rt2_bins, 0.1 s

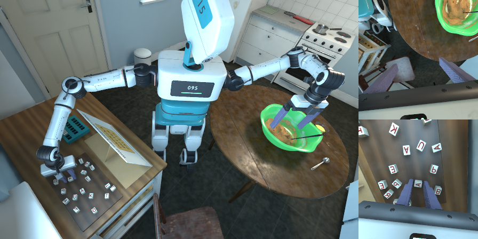R 401 -603 35, -1 0 -100, 40 -92 0, 32. L 337 424 430, 0 0 -100, 0 100 0, 128. Base. Camera 805 -179 1003, -64 14 -75, 7 99 12

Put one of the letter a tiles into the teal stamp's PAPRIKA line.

0 128 128 128 128 128 128 236 128 128 128 128 128 128 0 128 128 128
